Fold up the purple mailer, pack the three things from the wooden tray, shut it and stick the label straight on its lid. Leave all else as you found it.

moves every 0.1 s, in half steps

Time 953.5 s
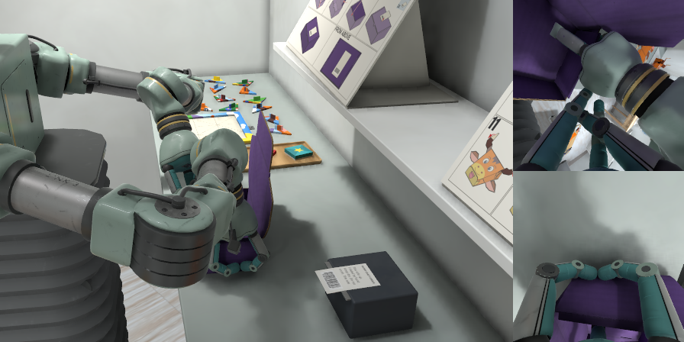C526 R493652461513599506409510539011t500488630i509504629m483509630e475589388 L477621460534573440585449486029t500467630i513488656m485492655e455600561

R495502503546492506500t499502499i493504497m518490483
R497502499543494505500i491503496m519490483 Li502499500
R499500498536494504500t499502499i492504496m517491484 Li502500500
R499498498516498501500t499502499 Li501500500
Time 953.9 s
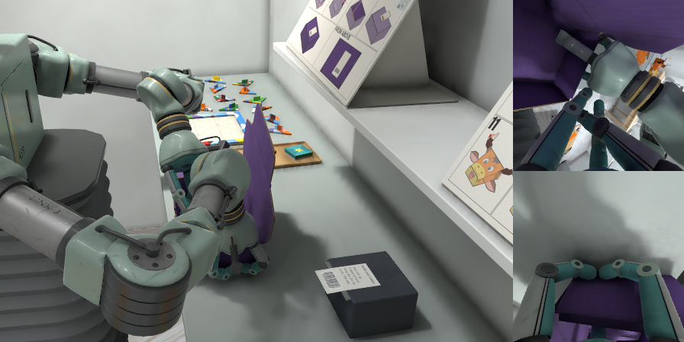C526 R492653461510596528407499537011t500488630i510504630m484509630e468597377 L477621459534573440585449486030t500467630i513487655m485492655e455600561

R498496501495500498500t499502499i492503496m517491485
R497494504476504497500
R496494506464504496500
R497494504457506495500
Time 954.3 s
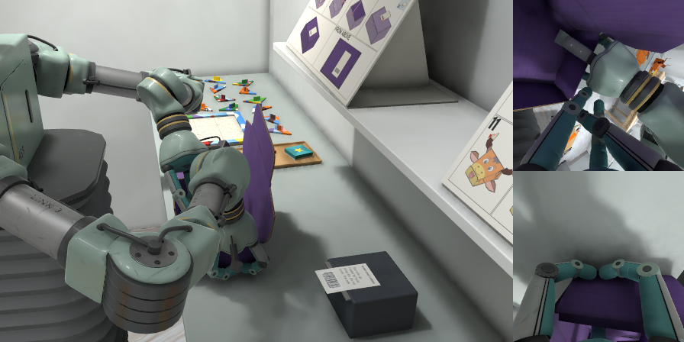C526 R492653461511597522407502538011t500488630i510504630m484509630e470595380 L477621459534573440585449486030t500467630i513487656m485492655e455600561

R497494504454506494500
R496494502463506494500t499504498i490502494m519490484
R498496501t499505497i488500492m520490482
Rt499506496i487500491m521489481
